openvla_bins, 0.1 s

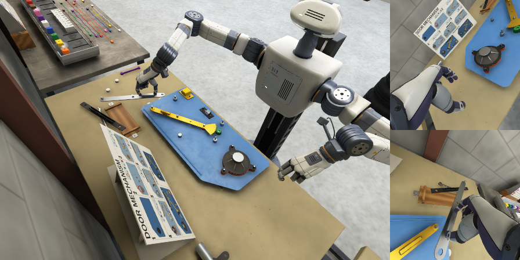R -229 -176 1028, -6 63 77, -99 8 -14, 37, tips 15 10 124, 15 79 125, 7 45 63, -10 42 56, -22 42 51. L 341 156 760, -6 63 77, 97 -14 19, 60, tips 15 -9 125, 24 -85 125, 6 -84 125, -10 -40 66, -22 -39 59. Base. Camera 826, 6 -63 -77

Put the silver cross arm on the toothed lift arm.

132 128 129 128 121 119 58 128 128 128 128 128 128 128 128 128 128 128 128 128 128 128 128 128 128 128 128 128 161 128 128 128 128 128 128 128 128 128 128 128 128 128 128 128 128 128 128
